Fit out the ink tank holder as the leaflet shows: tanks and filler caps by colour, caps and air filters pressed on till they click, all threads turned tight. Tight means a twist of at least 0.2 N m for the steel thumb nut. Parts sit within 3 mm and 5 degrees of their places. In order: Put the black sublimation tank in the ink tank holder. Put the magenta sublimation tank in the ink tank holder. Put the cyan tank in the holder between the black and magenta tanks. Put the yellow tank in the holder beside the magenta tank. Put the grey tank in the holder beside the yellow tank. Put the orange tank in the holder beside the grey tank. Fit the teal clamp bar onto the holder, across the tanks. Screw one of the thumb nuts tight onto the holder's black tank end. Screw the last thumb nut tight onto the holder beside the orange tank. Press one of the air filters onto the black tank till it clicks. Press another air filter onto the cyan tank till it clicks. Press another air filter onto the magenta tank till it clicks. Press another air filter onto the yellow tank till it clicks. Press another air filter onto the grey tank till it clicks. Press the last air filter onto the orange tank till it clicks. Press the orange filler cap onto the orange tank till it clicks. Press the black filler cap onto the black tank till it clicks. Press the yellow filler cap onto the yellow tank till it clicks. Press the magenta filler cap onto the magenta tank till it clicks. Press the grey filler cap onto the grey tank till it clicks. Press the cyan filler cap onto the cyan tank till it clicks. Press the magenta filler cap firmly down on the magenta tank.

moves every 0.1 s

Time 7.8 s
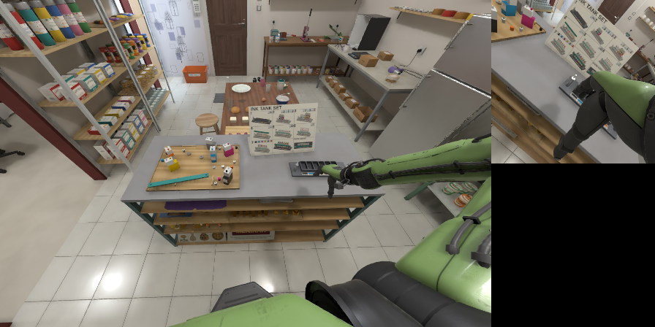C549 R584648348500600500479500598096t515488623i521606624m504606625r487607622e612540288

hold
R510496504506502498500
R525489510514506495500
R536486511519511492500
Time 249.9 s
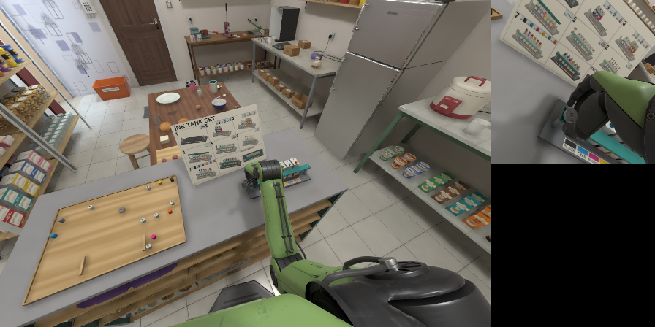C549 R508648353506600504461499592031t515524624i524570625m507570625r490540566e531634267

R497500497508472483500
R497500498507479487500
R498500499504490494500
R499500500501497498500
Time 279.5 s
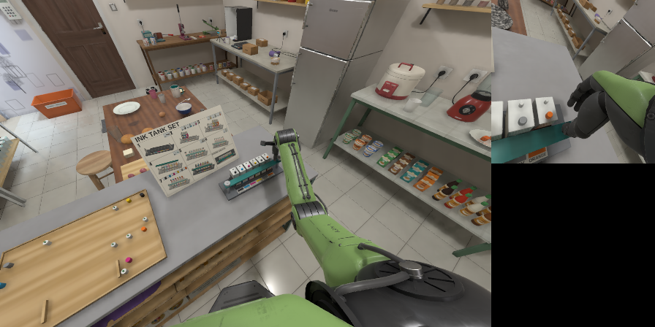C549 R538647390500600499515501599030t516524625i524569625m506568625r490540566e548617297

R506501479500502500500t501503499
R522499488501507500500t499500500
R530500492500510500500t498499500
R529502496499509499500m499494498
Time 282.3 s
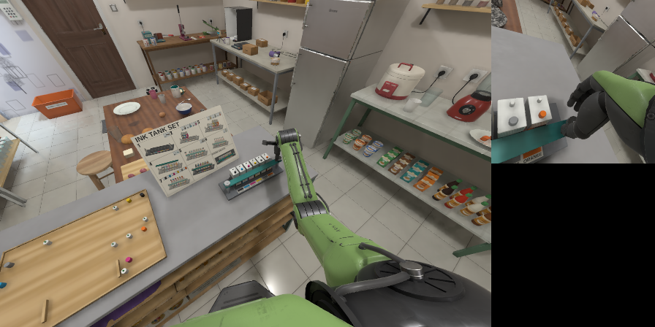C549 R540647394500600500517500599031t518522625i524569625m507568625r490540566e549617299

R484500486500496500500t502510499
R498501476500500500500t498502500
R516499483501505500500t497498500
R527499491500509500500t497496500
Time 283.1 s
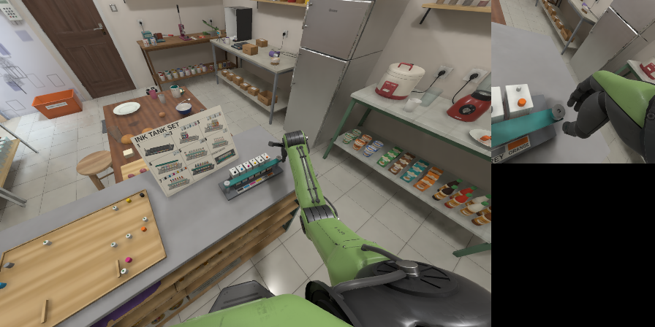C549 R549647391500600500526500596028t515525624i524568625m506568625r490540566e554619296

R483500509500495500500i500499500
R476500503500493500500i500501500
R476499509501493501500i500501500
R478498503501494501500t507505500
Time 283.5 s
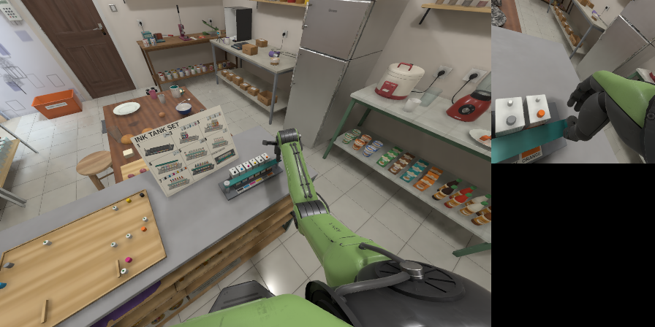C548 R541648393500600499518501598036t510517625i524569625m506569625r490540566e548617299

R482499486500495500500t507510500
R497501478500500500500t503506500
R516500484500505500500t499501500
R528499491500509500500t498499500
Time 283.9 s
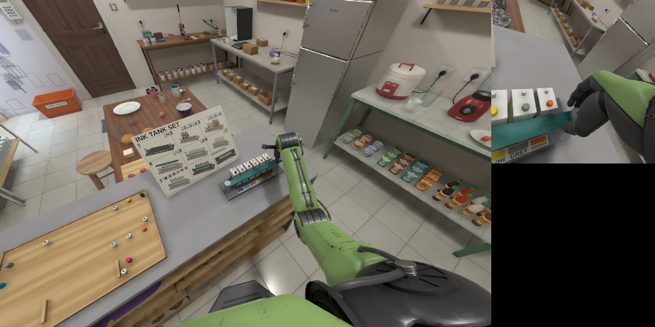C549 R540647387500600501517499598030t517526625i524569625m506573627r490540566e550621294

R531501492499510500500
R524502502499507499500m500495498
R513501520i499494500
R497499523500498500500i500498500m501500500
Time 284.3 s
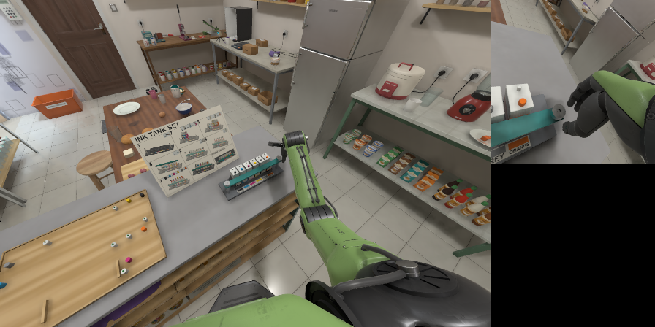C549 R549647391500600500526500596028t515525625i524569626m506568625r490540566e554619296

R483499509500495500500m500501501
R477500502500493500500
R476499508501493501500
R478498503501494501500t507504500i500501500
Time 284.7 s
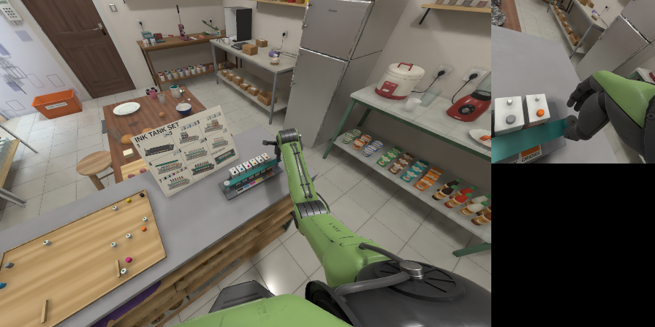C548 R540647394500600500517500599036t512517625i524568625m506569626r490540566e549617299

R481499487501495500500t508509499
R496501478500499500500
R515500484500505500500t500501500
R528499491500509500500t498499500
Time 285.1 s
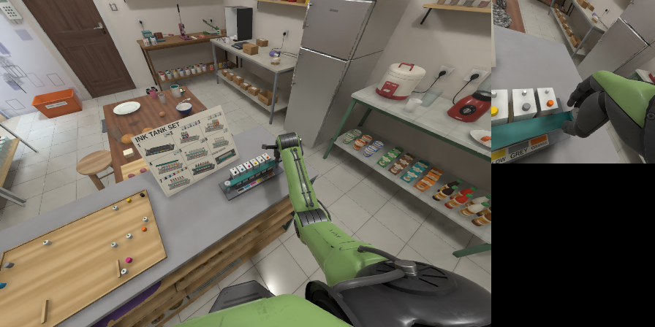C549 R540647387500600501517499599030t517526624i524569625m507573627r490540566e550621294

R531501492499510500500m500495498
R525501503499508500500m500494498
R513501520500503500500i498494499m500499499
R497499522500498500500i499498500
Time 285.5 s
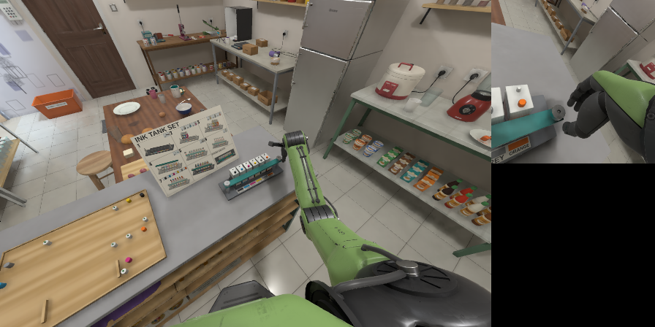C549 R549647390500600500527500596029t515525624i524569625m507568625r490540566e554619296

R483500508500494500500
R477500503500493500500
R476499509500493500500t504502500
R478498503501494501500t507505500
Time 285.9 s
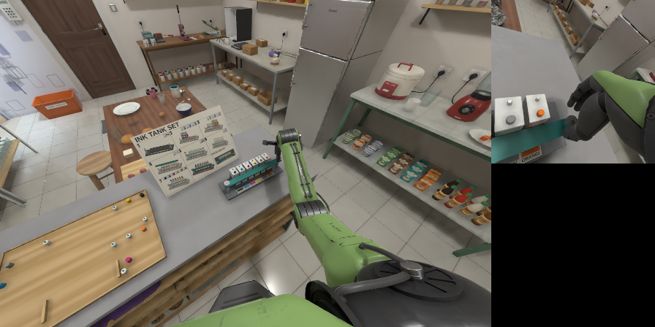C548 R541648393500600499518501598036t510517625i523569626m506569625r490540566e549617299

R481499486501495500500t507509500
R496501478500499500500t503507500
R515500484500505500500t500501500
R528499491500509500500t498499500
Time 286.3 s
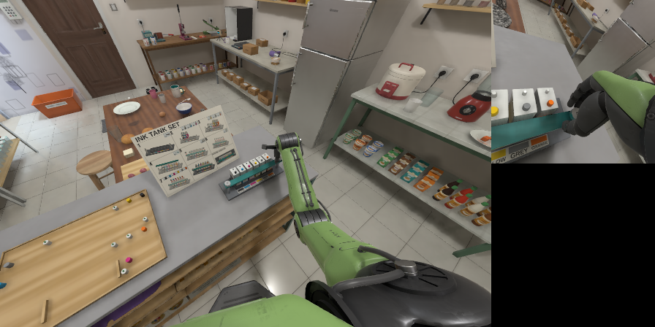C549 R541647387500600501519499598030t517526625i523569626m507574626r490540566e550621294

R531501492499510500500
R525501503499508499500m499494499
R514500520499503500500i499494499m500498500
R498499522500498500500m500500501
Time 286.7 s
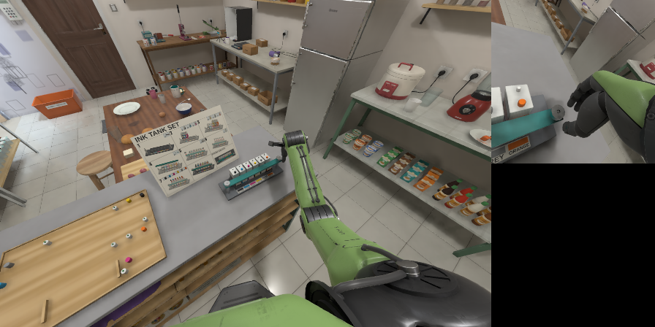C549 R549647391500600500527500596028t515525625i523568626m506568625r490540566e554618296

R483500509500494500500i501500500
R482500498500495500500i500501500
R489499497t504501500
R495499499501499500500t506503500
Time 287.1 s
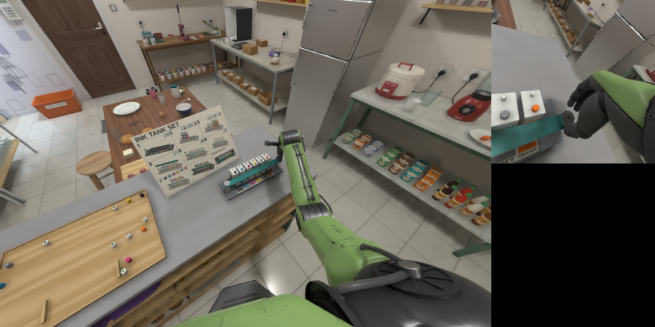C549 R544647391500600500521500598032t511522625i523569625m506569626r490540566e551618297

Rt506504500
R499500501t506504499
Rt506505499
R499500501t505506499
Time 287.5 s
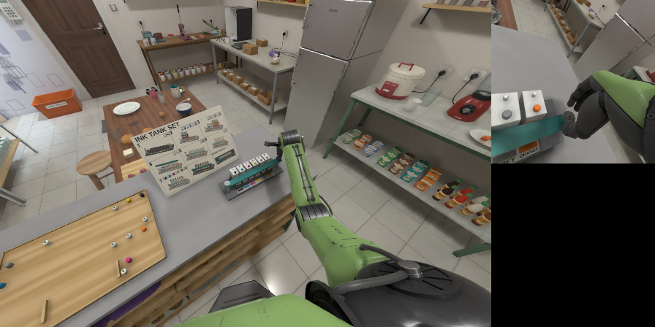C549 R544648391500600500520500598032t515522625i523569625m506569626r490540566e551618297

R493500507500498500500t505507499
R485499513500496500500t504507499
R492499505500498500500t504509499
R508499489500503499500t501510498
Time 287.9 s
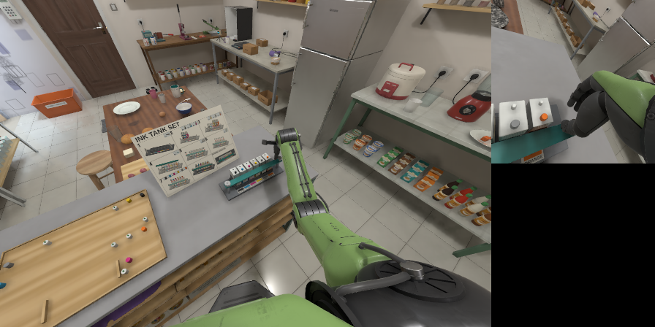C549 R541647392500600499518501598026t520528624i523569625m506569626r490540566e549617298

R513500483t498502500
Rt494498500
R503500498t492498500
Rt495498500
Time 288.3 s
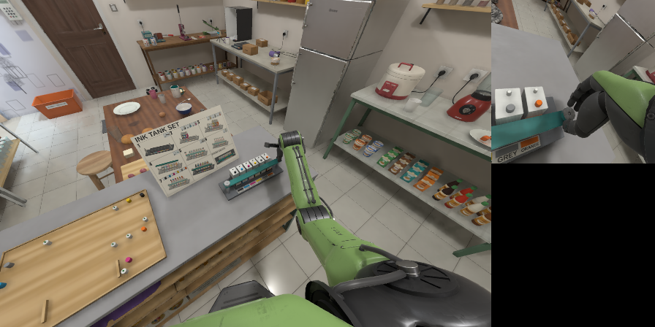C549 R544647389501600500520500598027t515527624i523569625m506569626r490540566e551619296

Rt498498501
Rt500498501
R494499498500499501500
R480500496500495501500
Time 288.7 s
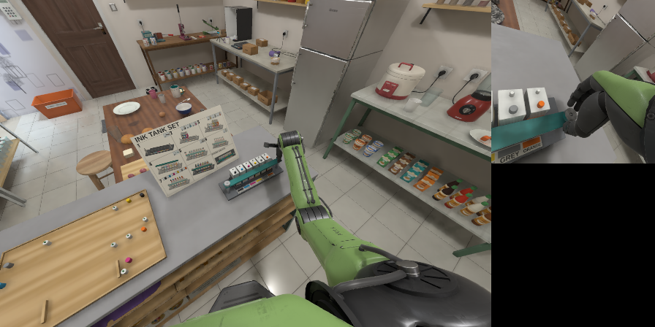C549 R542647389500600500519500598029t515525625i523569625m506569626r490540566e551619295

R478500494500494501500
R499500495500500500500m500499499
R520500494500507500500
R531501493500510500500
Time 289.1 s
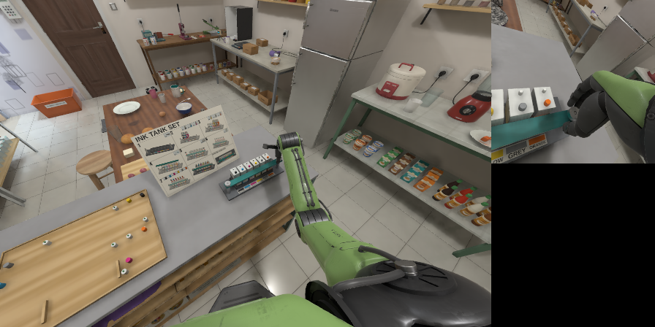C549 R543647386500600500521500598032t515525625i524570626m507573626r490540566e551620293

R529501497500509500500m499494498
R518500514i499496499
R502499524500499500500m500499500
R486499514500495500500i500499500m500501501
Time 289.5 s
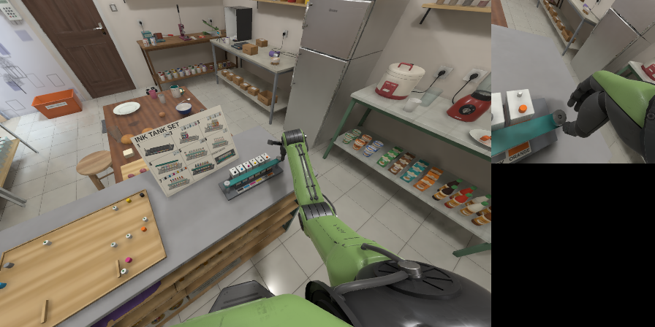C549 R547647392500600500525500597030t513524625i523569625m506568625r490540566e553617297

R478500503500493500500
R476499506500493500500
R477499507501493501500t509505500
R480499492501495500500t509509499
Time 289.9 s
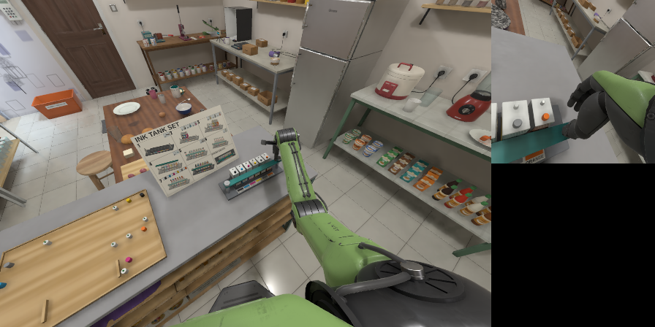C549 R538647393500600500515500599031t515522625i523569625m506569625r490540566e548617299

R491501479500498500500t505508499
R510500480500504500500t500501500
R526499489500508500500t498499500
R531501492500510499500
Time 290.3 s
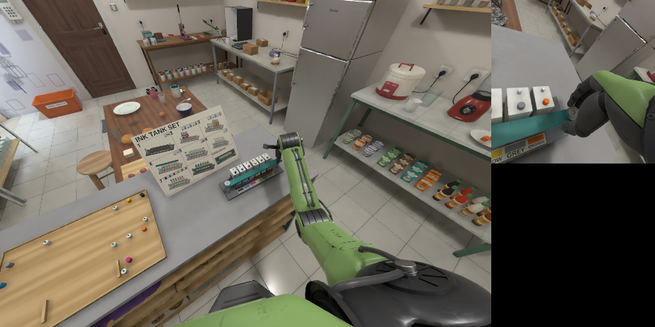C549 R543647387500600501521500598031t516526624i524571626m506572626r490540566e551621294

R527502498499509499500m500494498
R516501515499504500500
R502499524500499500500
R487499514500495500500m500501500
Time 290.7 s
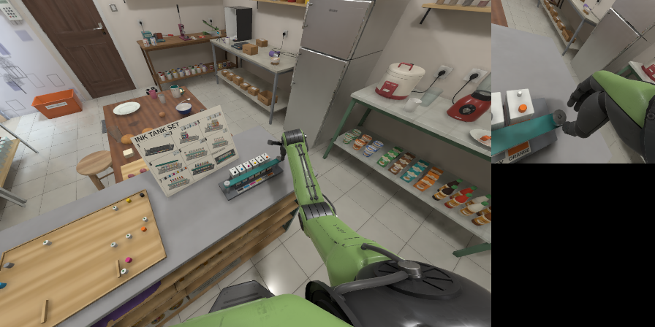C549 R547648392500600499524500597030t514524624i523569625m507568625r490540566e553617297

R478500503500494500500
R475499506501493501500
R476498507501493501500t507505500
R480499492501495500500t508509499
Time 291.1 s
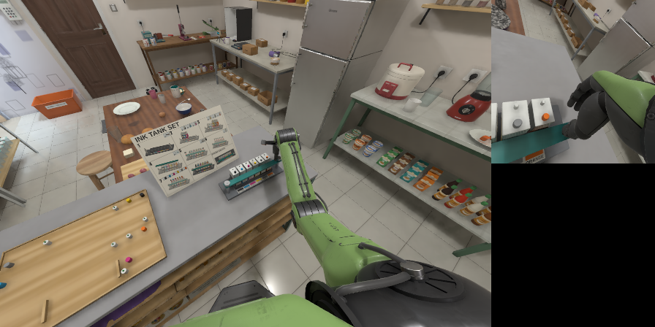C549 R538647393500600500515500599031t515523625i523569625m507569625r490540566e548617299

R491501479500498500500t504508499
R510501480500504500500t500501500
R525499489500508500500
R530500493499510499500t498498500
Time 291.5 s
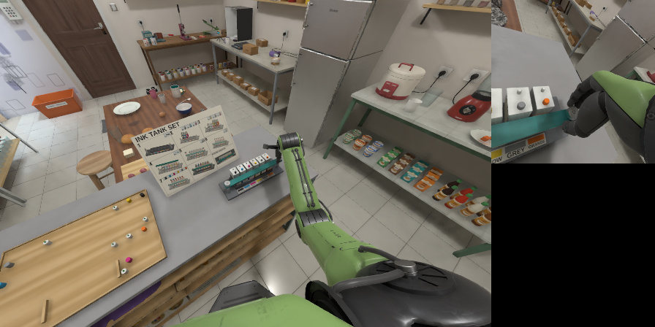C549 R543647387500600501521499598031t516526624i524571626m507573626r490540566e551621293

R527501499499508499500m499494499
R517501514t499499500
R502499523500500500500m500499500
R486499514500496500500
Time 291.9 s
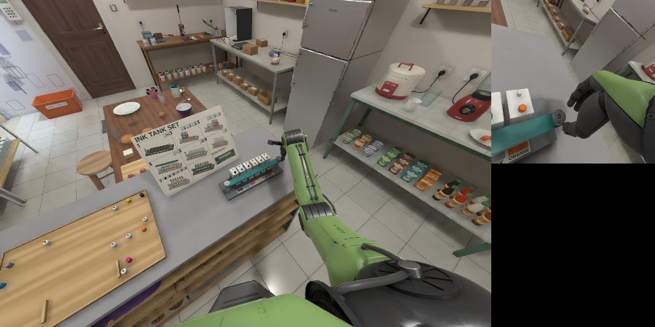C549 R547647392500600499525501597030t514524624i523569625m506568625r490540566e553617297

R478501504500493500500
R475500506501493500500t504502500
R481498507501495501500t509504500
R497498496501500500500t512509500
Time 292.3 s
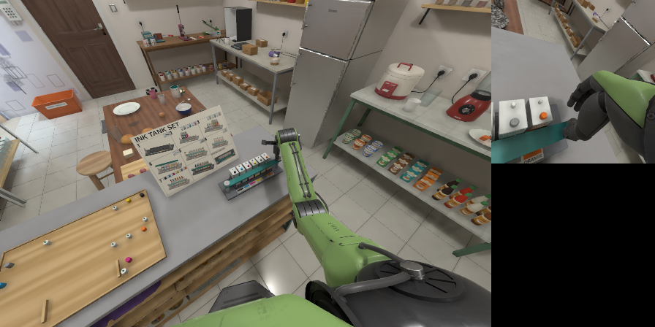C548 R540647394500600500517500599034t514519625i523569625m507568625r490540566e548617299

R509500487500504500500t508511499
R510501488t503508499
R505499495500501500500
R501499499t499502500
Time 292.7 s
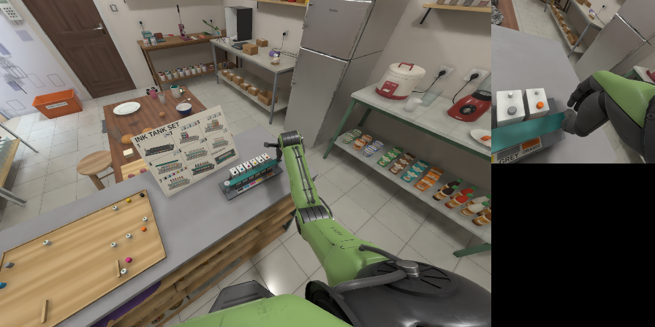C549 R543647389500600500520500598026t520528624i523569625m507568625r490540566e550619296

Rt497501500
R499501500500496497500t497500500
R498502499500485491500t497500500
R497503499500476484500t497500500
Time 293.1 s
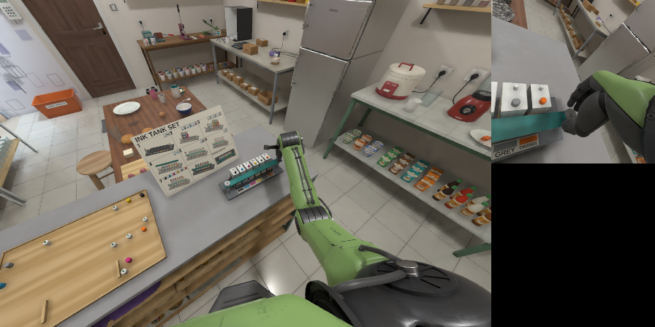C549 R543648389509600501506499600027t517527624i523569625m507568625r490540566e550619295

R496503500500472481500t497499500
R496503500500476484500
R497502500500487491500t499498500
hold
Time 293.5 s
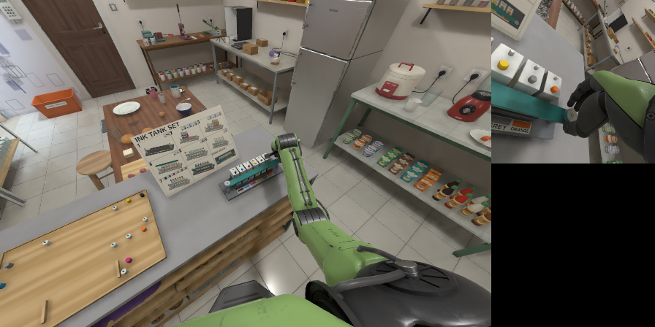C549 R543648389526596505479500598028t515526624i523569625m507568625r490540566e549620294

R499500500t500499500
R499500500500500500500
hold
R499500500
hold
R500499500
Rt500505500i500495500m500495500
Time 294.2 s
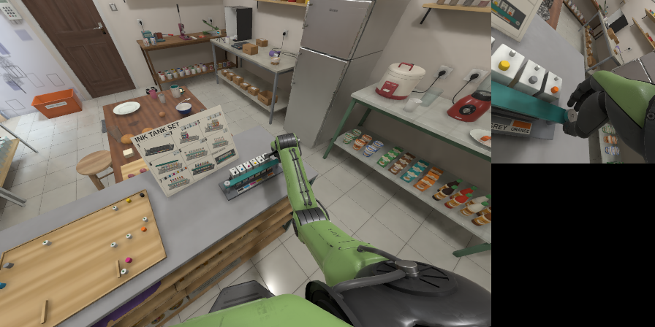C549 R542648389526596505479500598028t515525624i523569625m507568625r490540566e549620294

hold
Rt500505500i500495500m500495500
Rt500499500i500495500m500495500
R500500500i500495500m500495500
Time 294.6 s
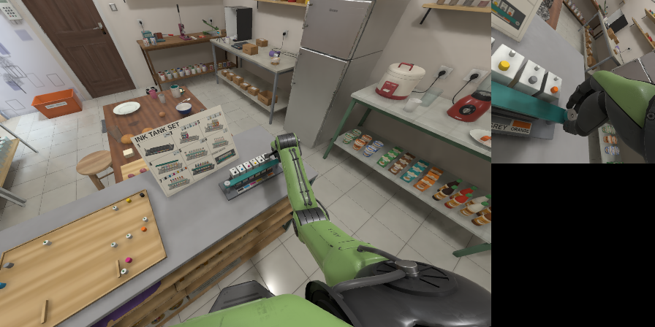C549 R542648389526596505479500598021t515527625i524563626m507563626r490540566e549620294

Rt500502500i500499500m500499500
Rt502517496i499495498m499495497r500500499
Rt504533488i498487495m499488494r500500497
Rt506544478i497480491m499480489
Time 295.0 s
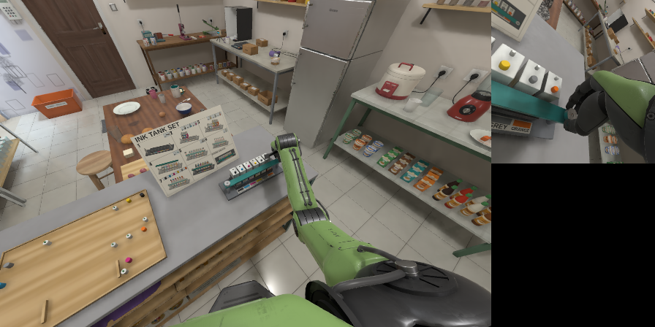C549 R542648389526596505479500598017t515530624i524561625m506562625r490540564e549620294

Rt505541479i497480491r500500497
R500500501500503502500t505541479i496479491m498479489r500500497
R500500501499509506500i495481492
R501499501499515510500t506540480i495483493r500500497
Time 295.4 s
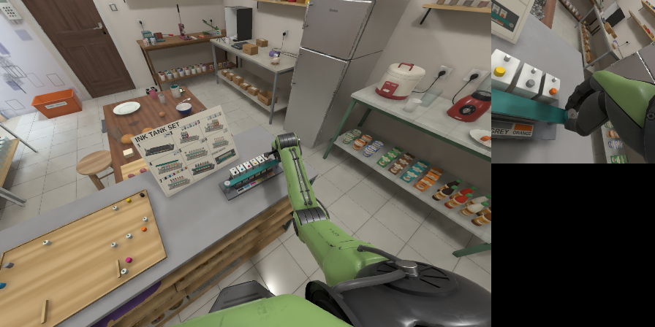C549 R542648389521598503487500599015t512530624i524558624m509563625r490540560e549620295

R503499502499518512500t506534486i497488496m496482492
R505499501500519512500t509537483i498486495m496480491r500501497
R505500501500519512500t511541479i497485493m497478489
R504500501501516510500t512542478i496483492
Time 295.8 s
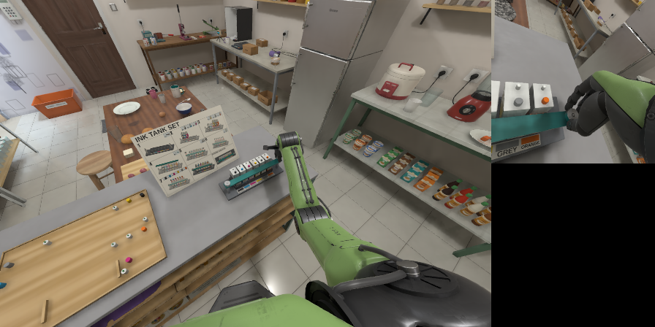C549 R542649389504600499514500599012t510531624i525558625m500559624r490541557e550619296

R503499501501509506500i495483492m502481490r500501499
Rm506483491
R502499502500501500500i494481491r500501499
hold
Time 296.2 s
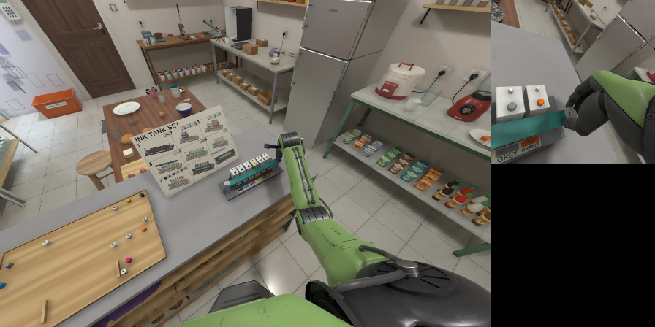C549 R543648389501600500519500598016t514531624i524562626m508561625r490542556e551619295

R497499502500503502500t508540480i495476490m497479489r500501499
R495499501502509507500
R497499501503515511500
R499500500505518513500t509542478i502477490m497481489
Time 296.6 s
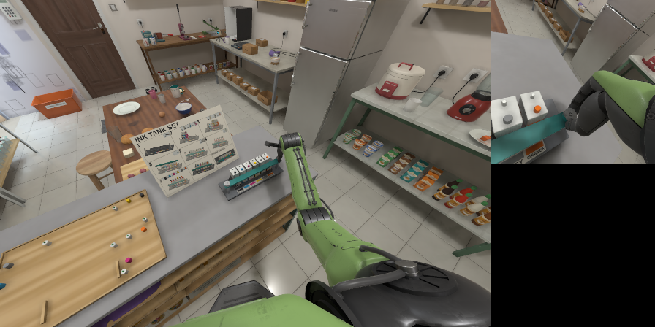C549 R543648389491600503534500594016t511530624i518561625m508560625r490543555e552620294

R500500499506519514500
R499500499507518514500
R497500500506515512500t515541479m495480489
R496499500504508507500
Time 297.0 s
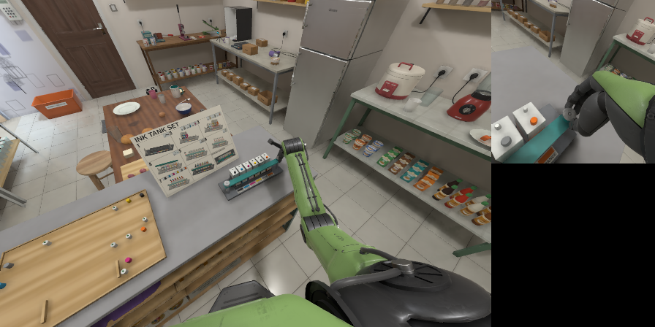C549 R544649389476596515555501584010t506534622i526560625m504558624r490543555e554622291

Rt520539480
Ri494477489m504487493
R496499502
Rt514525491i497485494m502492496
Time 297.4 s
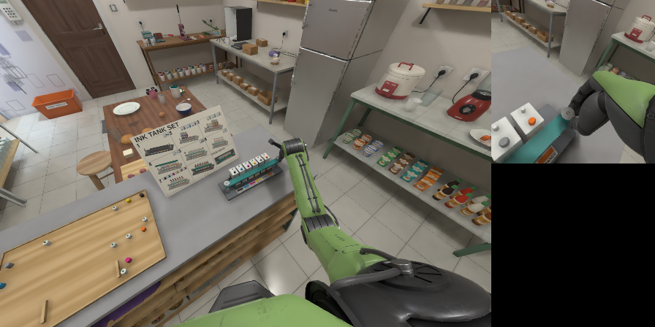C549 R544649389476596516555501583009t509535623i519561625m507558624r490543555e554623290

Rt500503499i505495499m495497498
Rt497497500i506500500m495500499
Rt497496500i503501500m497503500
Rt499496500i502501500m498504501
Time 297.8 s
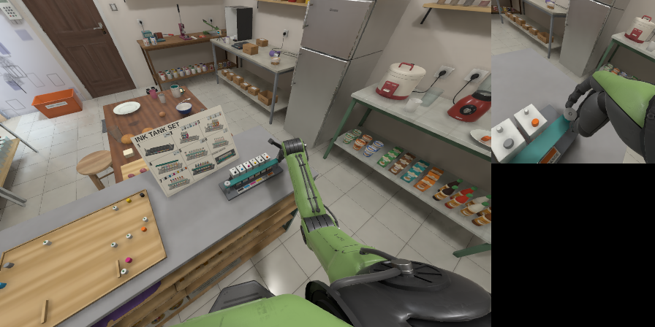C549 R543648389475596516556500583014t505531623i526563626m501558623r490543555e555623290

R499500500t502493501i501505500m498507501r500499502
Rt507490501i499507499m500512501r500499505
R501500500500500500500t510491501m504510501r500499506
Rt511494501i498502500m504505501r500499505
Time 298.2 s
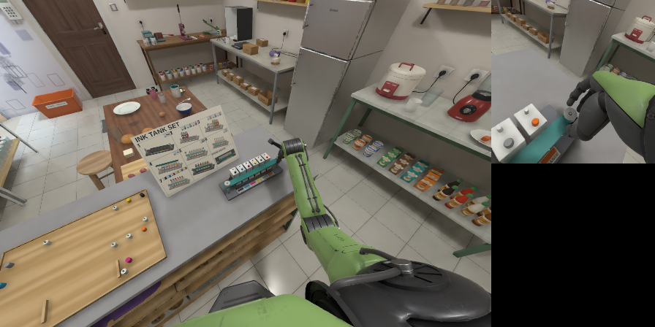C549 R543648389475596516555500583034t510521624i525570625m502570624r490542561e554623290

Rt511498501m505501501r500499505
R499500500499496497500t510500501r500499504
R497500501496486490500t509502500r500499503
R495500502493478483500t508504500m501500500
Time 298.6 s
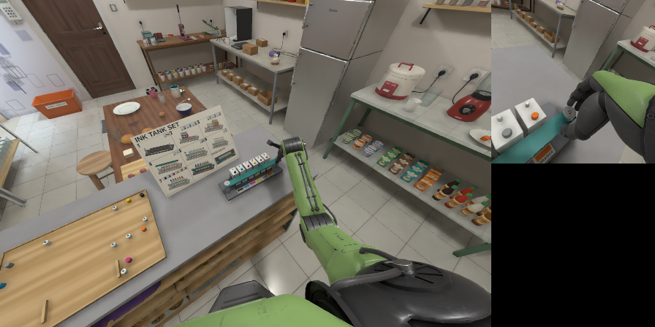C549 R543648389480597512548499588036t516519625i524569625m506570625r490541565e554622291

R495500503492474481500t506505500
R495499503493473481500t503505500
R495500501496472482500t500505500
R497501499499473482500t498503500
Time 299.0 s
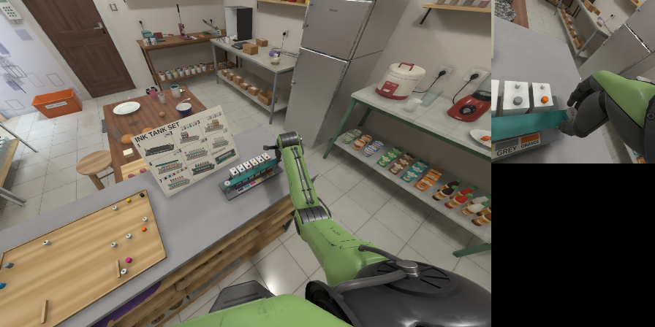C549 R542648389509600500505499600030t521524625i524569625m506570625r490540566e550619295

R498501499500473482500t496502500
R498500499501477484500t496501500
R498500500501487491500t496499500
R498500500500496497500
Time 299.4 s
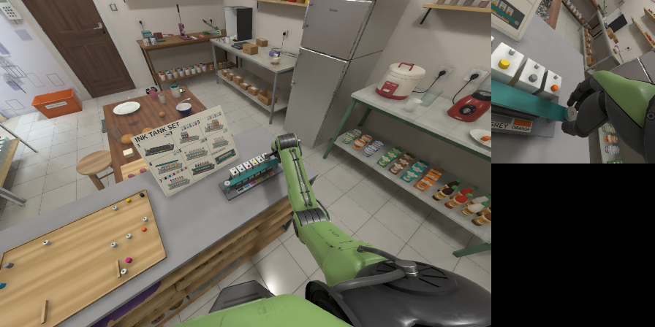C549 R543648389526596506479500598029t517525625i524569625m506570625r490540566e549620294

R499500500t498498500
R500500500500500500500t499499500
R500500500
R499500502
R498500502t500505500i500495500m500496500
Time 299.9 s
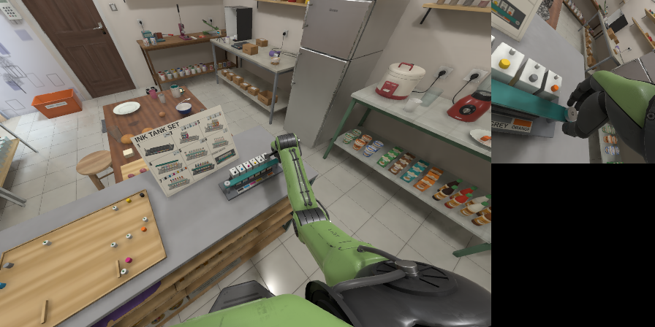C549 R542648389526596506479500598031t515524625i524569625m506570625r490540566e549620294

hold
Rt500505500i500494500m500496500
R500500500i500494500m500496500
Rt499500500i500494500m500496500
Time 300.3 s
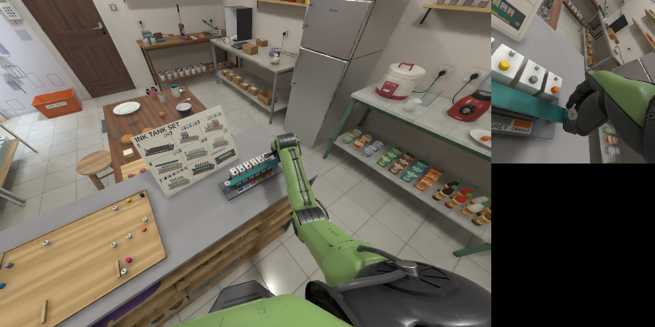C549 R542648390526596506479500598021t515528625i524563626m506565625r490540566e548620295

R499500501500500500500i500499500m500496501
Rt500502499i499498499m501500500
R500500500t501516496i498492498m500495498r500500499
Rt503530489i497486495m499489494r500500497
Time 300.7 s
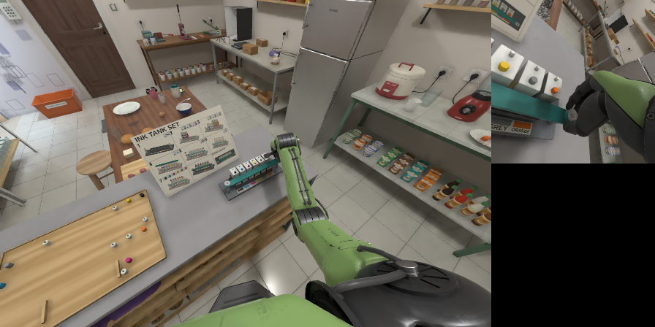C549 R542649390526596505479500598019t515528624i524561625m507563625r490540565e548620295

R501500500t504532487i497484494m499487493
R501500500500503502500t504534485i497482493m499485493r500500497
R502500501499510507500t504537483i497481492m499484492r500500497
R503499502499516511500t505540480i497479491m499482491
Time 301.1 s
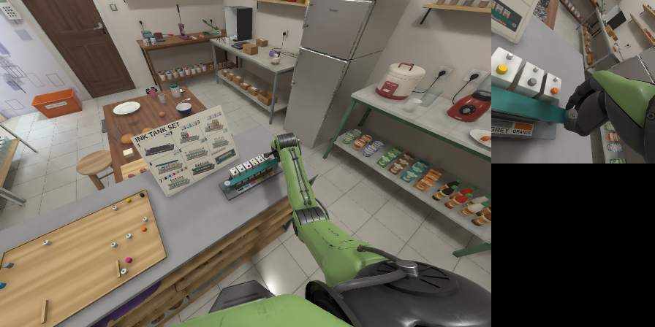C549 R542649390524597505482500598016t515530624i524560625m506562625r490540562e549620295

R504499501499518512500r500500497
R504500501500519512500t507541479
R503500501501519513500t508540480i492483492r500501497
R502499501502519512500
